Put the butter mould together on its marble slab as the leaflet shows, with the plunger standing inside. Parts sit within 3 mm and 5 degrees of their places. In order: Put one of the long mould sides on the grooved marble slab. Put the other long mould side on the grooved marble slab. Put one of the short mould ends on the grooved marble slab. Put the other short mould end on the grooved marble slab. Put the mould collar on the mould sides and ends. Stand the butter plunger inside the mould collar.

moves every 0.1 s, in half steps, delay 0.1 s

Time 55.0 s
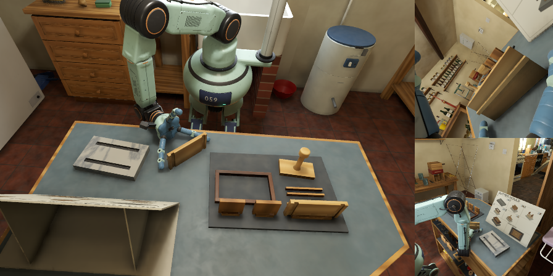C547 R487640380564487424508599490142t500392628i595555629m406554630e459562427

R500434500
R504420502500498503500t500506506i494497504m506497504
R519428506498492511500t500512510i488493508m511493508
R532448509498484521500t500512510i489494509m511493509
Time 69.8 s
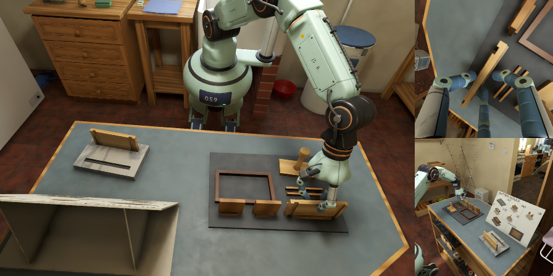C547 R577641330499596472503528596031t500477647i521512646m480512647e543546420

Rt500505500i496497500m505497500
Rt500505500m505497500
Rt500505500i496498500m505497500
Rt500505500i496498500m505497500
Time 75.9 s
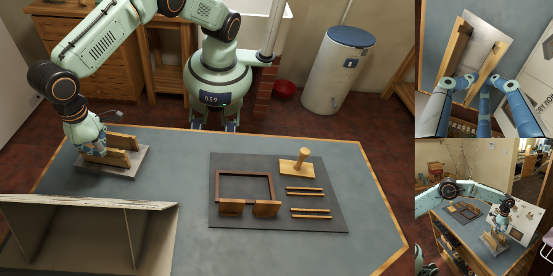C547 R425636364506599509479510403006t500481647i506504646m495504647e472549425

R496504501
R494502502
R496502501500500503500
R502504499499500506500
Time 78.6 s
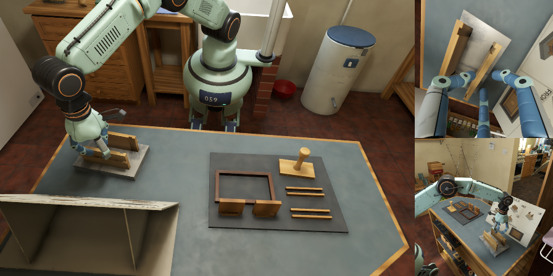C547 R429630362500600504479504402037t500473646i523513647m477513646e479539429

R609478466461494514500
R615492464454494515500
R618498464450494513500
R618502464452492509500
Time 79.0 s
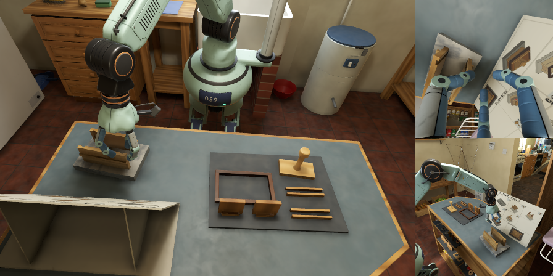C547 R452625353491596474485473405038t500473646i523513647m477514646e495522439

R618504461456492505500
R616502458470492500500
R616500458482490496500
R615500456494490492500
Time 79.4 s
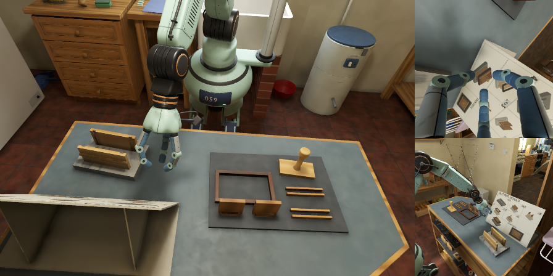C547 R478625344490585449491448415038t500473646i523513647m477514646e505518442

R616500455506490491500
R615500454518492491500
R615502454525492494500
R603508458528492497500
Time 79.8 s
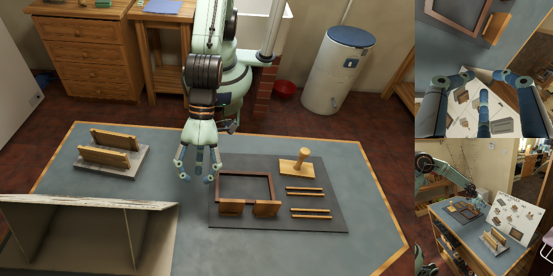C547 R503625335498589455494455411038t500473646i523513647m477514646e512523435

R586516465524494499500
R558524477520496500500
R532526489513498500500
R512518496507500500500
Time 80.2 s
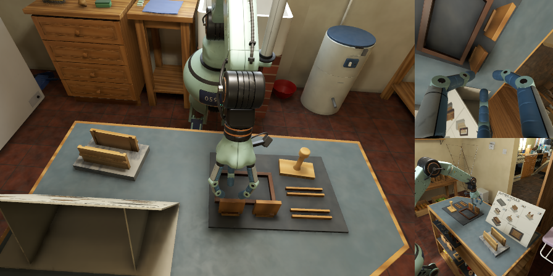C547 R519630329499596471497471404038t500473646i523514647m477514646e517532425

hold
hold
hold
R498514501
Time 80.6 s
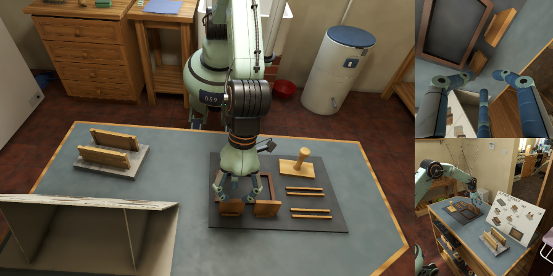C547 R520631329499596473497473404038t500473646i523514647m477514646e517533424

R497528500497498500500
R497538500
R498540501
R501534504
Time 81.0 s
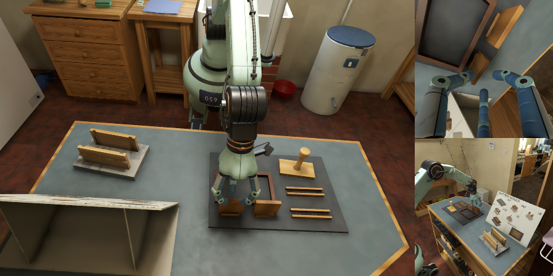C547 R520637329500596472498472404038t500473646i523514647m477514646e517535422

R501526504t500504500i495497500m504498500
R501516504
Rm504498500
Rt500504500i495497499m504498500
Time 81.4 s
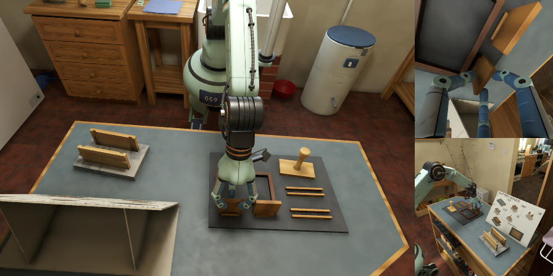C547 R520642329500596472498472404031t500476646i520511647m480512646e517536422

Rt500504500i495497499m504498500
Rt500504500i495497500m504497500
Rt500504500m504497500
Rt500504500i496498500m504497500
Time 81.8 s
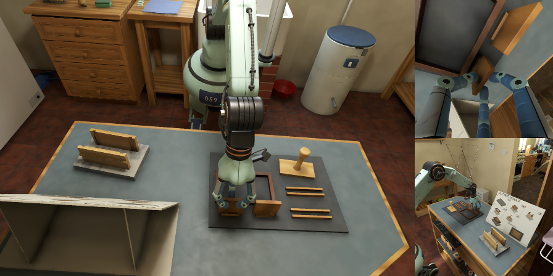C547 R520642329500596472498472404021t500481646i515509646m484510646e517536422

Rt500504500i496497500m504498500
Rt500504500i496497500m504498500
Rt500499500i496497500m504497500
Ri495496500m505497500
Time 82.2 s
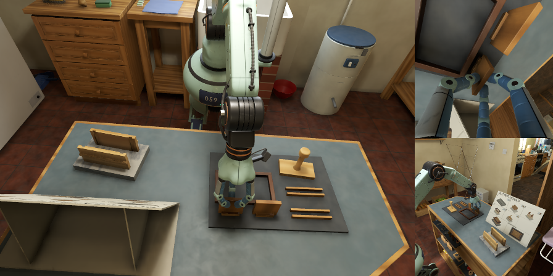C547 R520642329500596472498472404014t500484647i512507647m488508647e517536422

Ri494496499m505497500
Ri494496499m505497500
Ri495496499m505496499
Rt500503499i496497497m504497497
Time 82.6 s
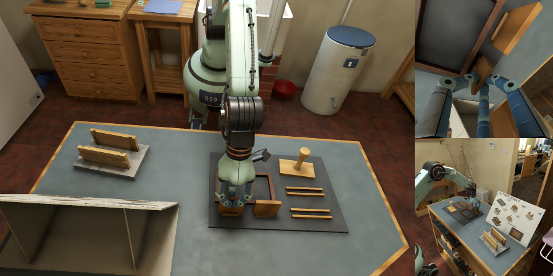C547 R520642329500596472498472404009t500481647i507505648m492505648e517536422

Rt500508496i490493493m509494493
Rt500513494i485490488m515491489
R500496500t500514494i483490488m516490489
R500478500i484490489
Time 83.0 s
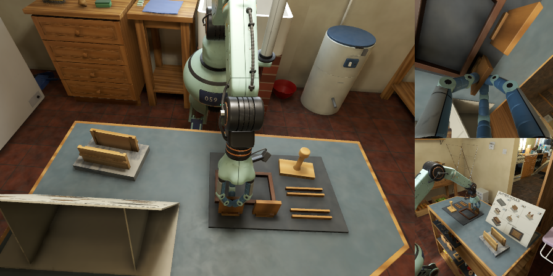C547 R520642329500596472498472404005t500482646i505504646m494504646e517536422

R497456500m515491490
R480436507
R462422516
R450418523
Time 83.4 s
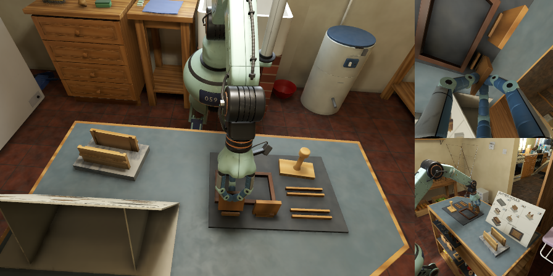C547 R517631330500596471498471404004t500483646i505504646m494504646e515530427

R439422528502504499500
R425432534503512498500
R413448538504524495500
R401472542507540492500
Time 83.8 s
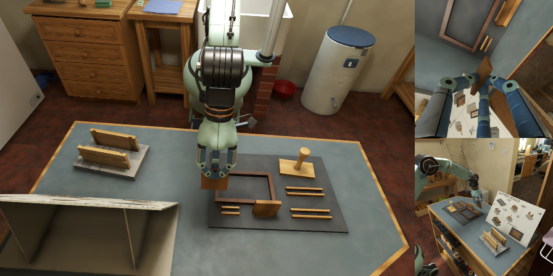C547 R503616337500596472491472404004t500483646i505504646m494504646e509522436

R389490546510554490500
R384500549510560490500
R386500548510562490500
R387500550508562491500
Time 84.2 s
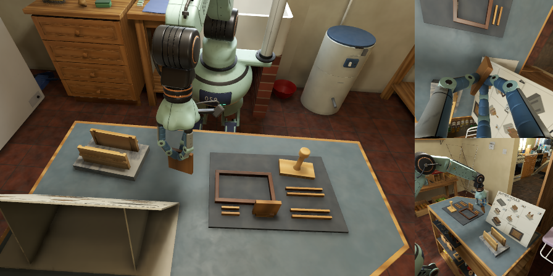C547 R479614348498598479453480414004t500483646i505504646m494504646e502521439

R384500549510562493500
R386500548509560496500
R386498548508562497500
R386500551509564498500
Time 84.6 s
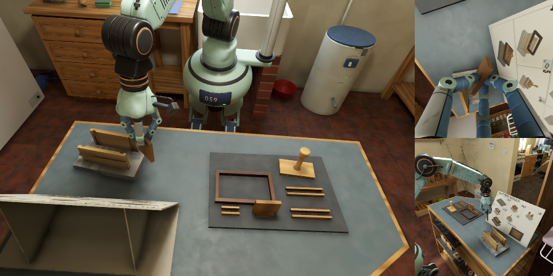C547 R454613359495599486418488444004t500483646i505504646m494504646e493522440

R387500550509562498500
R388500547507560500500
R386500548507560502500
R396506545507556502500
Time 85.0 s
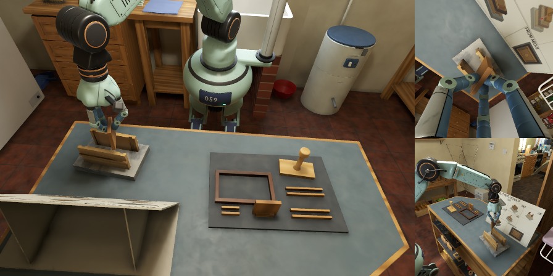C547 R429613370493600495401492487004t500483646i505504646m494504646e483527440

R412514539505548504500
R438520527502534503500
R466524515501518502500
R486516505501508502500
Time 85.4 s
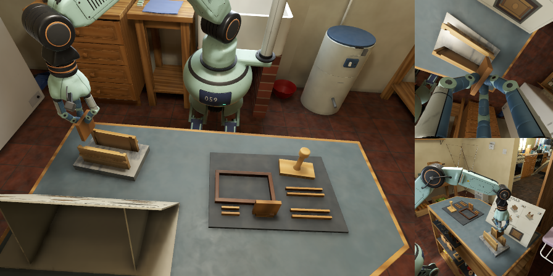C547 R412617377491600500402491518004t500483646i505504646m494504646e475532439

hold
hold
hold
R497508502498498494500
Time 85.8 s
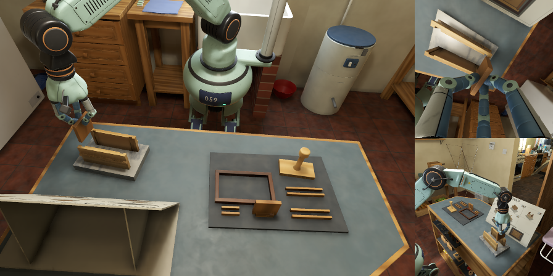C547 R411618378491600501402491520004t500483646i505504646m494504646e475532438

R492518503497498490500
R492520503498500491500
R498518501
R503518500
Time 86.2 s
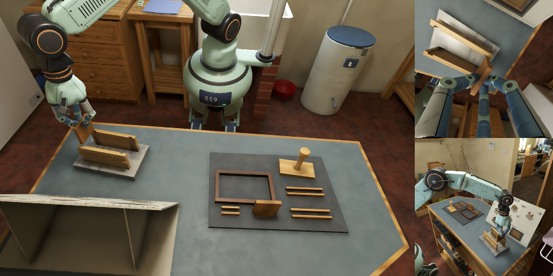C547 R410621378496600500402496519004t500483646i505504646m494504646e472534438

R502524499
R500534500
R498544501
R500550500
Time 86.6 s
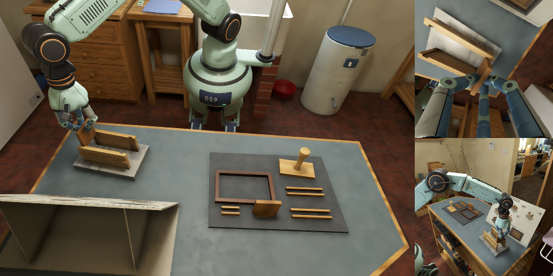C547 R411629378496600500402496519004t500483646i505504646m494504646e471536436

R500550500
R500542500
R500532500
R500516500
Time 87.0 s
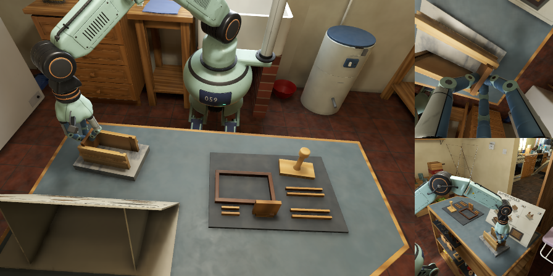C547 R411638378496600500402496519004t500483646i505504646m494504646e469540435

R500504500
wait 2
Rt500507497i492495495m508495495
Rt500499500i499500500m501500500
Rt500498500i502501500m498501500
Rt500496500i504502500m496502500
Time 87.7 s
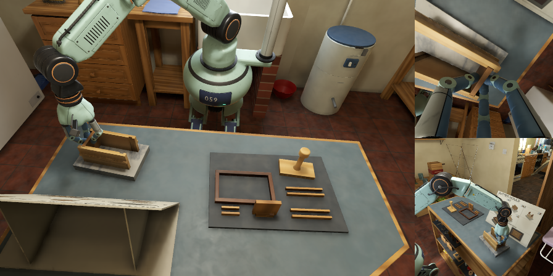C547 R411639378496600500402496519008t500480647i507505647m492505646e469540434

Rt500493500i511506500m490505500
Rt500493500i511506500
Rt500498500m492504501
Rt500504500i505502500
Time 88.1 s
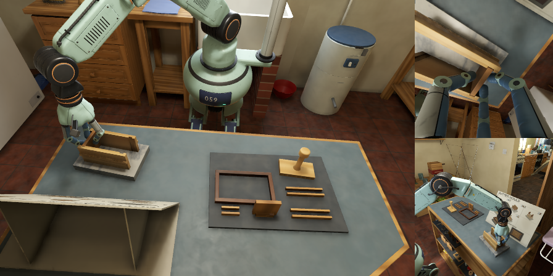C547 R411639378496600500402496519026t500474647i516510646m484509646e469540434

R500488500500498500500
R503466500m499501500
R515446496500484500500t500495500i506503500m494504500
R536436488497462500500
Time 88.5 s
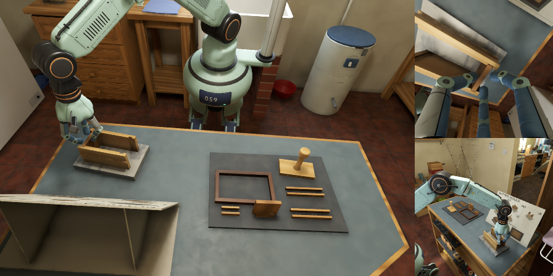C547 R412632378496600499401496514027t500478647i519511646m482511647e471537436

R553448480494444502500
R565472476492434506500
R572492476492426509500
R581498474490416513500
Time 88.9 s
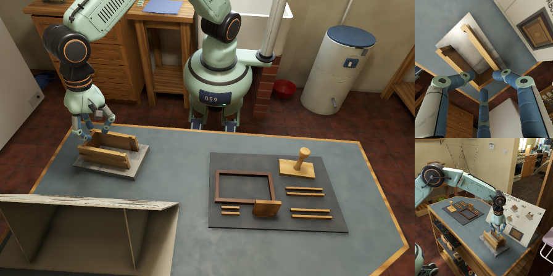C547 R425625373494599492406491466038t500473647i524513646m477514647e481528439

R582500473488414514500
R586500471486412518500
R586500471487412522500
R585500474488414524500
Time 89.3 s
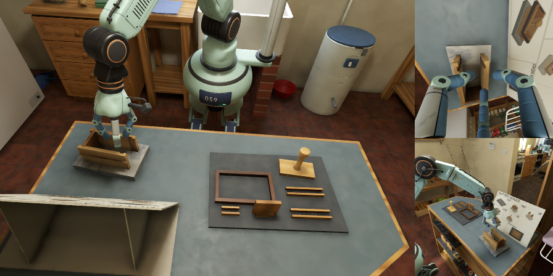C547 R443625366489597477448475418038t500473647i524513646m477514647e492520443

R587502472488414527500
R587502472489414528500
R584500472490416530500
R586500471492416533500
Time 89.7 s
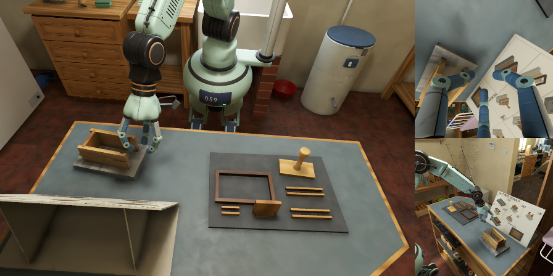C547 R462625359488592462514463408038t500473647i524513646m477514647e500516447

R584502472495418534500
R583500470497418532500
R583500470500420533500
R586500471501418534500
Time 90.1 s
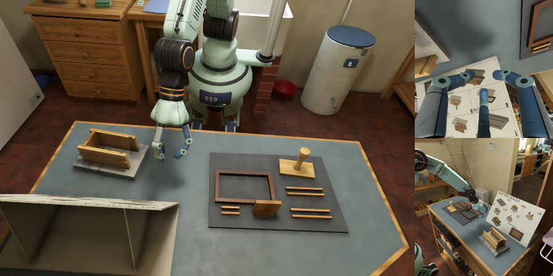C547 R483625352492588453577476441038t500473647i524513646m477514647e505515447

R584500472504420535500
R583498470505420536500
R584498469508418537500
R584498469511420534500
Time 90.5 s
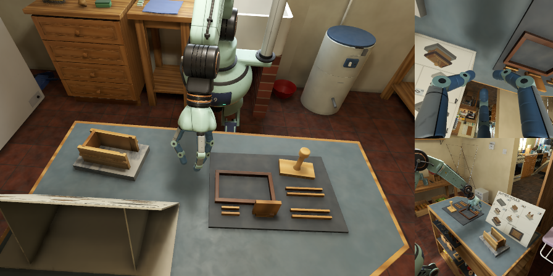C547 R499625346495588453599500489038t500473647i524513646m477514647e510516444

R584500469511420534500
R584500469511420534500
R584500469511418534500
R582498469511420532500
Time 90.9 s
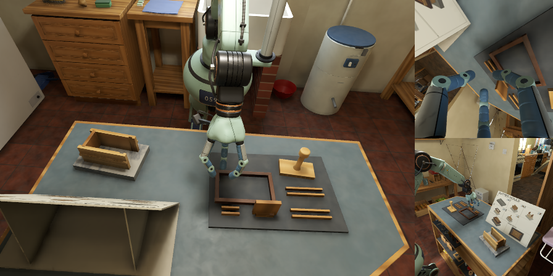C547 R517625340498591459585523548038t500473647i524513646m477514647e516520438

R584500469511416532500
R583500468510418533500
R580504470507422530500
R575512474505428526500
